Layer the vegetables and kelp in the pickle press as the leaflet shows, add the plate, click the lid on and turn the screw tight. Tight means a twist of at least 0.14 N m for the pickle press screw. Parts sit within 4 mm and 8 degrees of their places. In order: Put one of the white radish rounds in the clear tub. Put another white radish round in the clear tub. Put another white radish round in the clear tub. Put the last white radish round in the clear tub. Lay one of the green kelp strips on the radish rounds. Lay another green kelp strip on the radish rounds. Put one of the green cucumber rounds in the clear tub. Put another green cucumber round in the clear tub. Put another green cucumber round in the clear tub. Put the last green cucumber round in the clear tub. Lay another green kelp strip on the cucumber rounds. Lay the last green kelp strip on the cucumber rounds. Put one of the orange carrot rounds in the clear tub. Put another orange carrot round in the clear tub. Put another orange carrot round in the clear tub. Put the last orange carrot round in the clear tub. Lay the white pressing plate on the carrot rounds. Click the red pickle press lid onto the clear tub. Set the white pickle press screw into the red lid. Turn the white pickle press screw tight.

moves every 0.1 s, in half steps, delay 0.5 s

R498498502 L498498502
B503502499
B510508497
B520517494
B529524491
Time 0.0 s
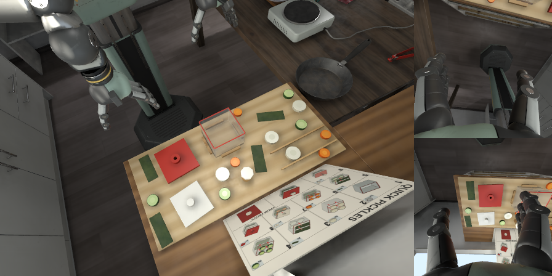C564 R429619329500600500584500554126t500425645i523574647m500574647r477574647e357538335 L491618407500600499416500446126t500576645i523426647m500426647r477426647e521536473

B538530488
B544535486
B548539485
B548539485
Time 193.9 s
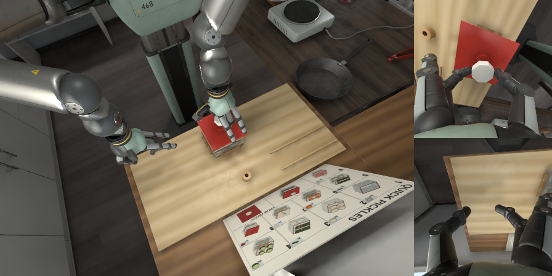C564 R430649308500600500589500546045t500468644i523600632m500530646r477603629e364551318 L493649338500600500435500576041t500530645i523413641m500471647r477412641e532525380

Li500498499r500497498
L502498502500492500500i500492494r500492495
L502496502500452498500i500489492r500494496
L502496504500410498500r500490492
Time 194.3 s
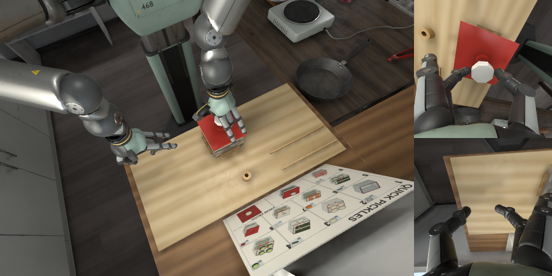C564 R431649308500600500589500546045t500468644i523600632m500530646r477603629e364551318 L493649338499600500434499575045t500532645i523413641m500469646r477413641e532525380

L502496504500392498500r500490492
L502498504500388498500i500496496
L502498504500388498500i500496496r500493494
L502498504500388498500r500497497
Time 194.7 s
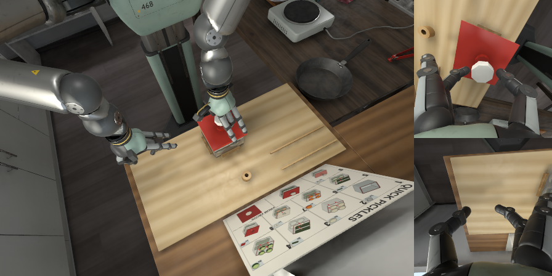C564 R431649308500600500589500546045t500468644i523600632m500530646r477603629e364551318 L493649338499600500423499564049t500534645i523409638m500467646r477408638e533526380

L500498504500388498500
L500498502500390498500i500496496r500499499e516526495
L500498502500390498500
L500500504500388498500
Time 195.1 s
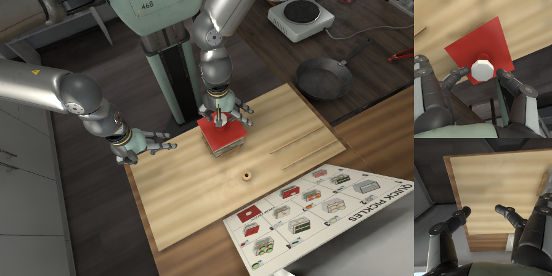C564 R431649308500600500589500546045t500468644i523600632m500530646r477603629e364551318 L494649339500600500401500487049t500534645i523403634m500467646r477399631e539532380

L500500504500388498500
L500498502500388498500e510524497
L500498502500388498500
L500498502500388498500
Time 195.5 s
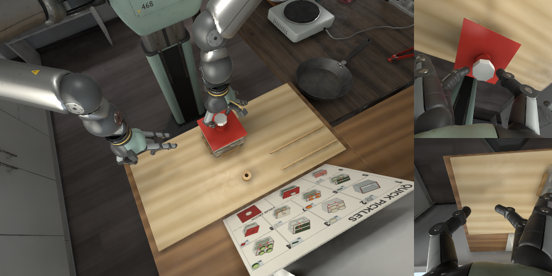C564 R431649308500600500589500546045t500468644i523600632m500530646r477603629e364551318 L493649339500600500443500418049t500534645i523404635m500467646r477397629e544538379

L500498502500390498500
L500500502500388498500e510522499
L500500502500388498500e500498500
L500498502500390498500
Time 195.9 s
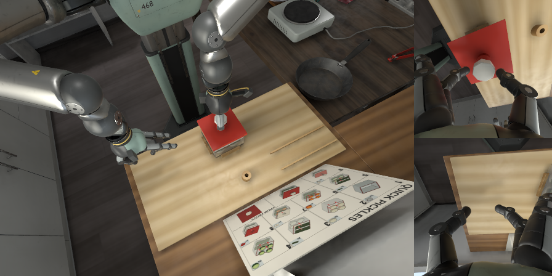C564 R431649308500600500589500546045t500468644i523600632m500530646r477603629e364551318 L493649339500600500525501403049t500534645i523404635m500467646r477397629e547544379

L500498502500388498500e498502498
L500500504500386500500e498498500
L502498502500388498500
L502498502500390498500e500498500
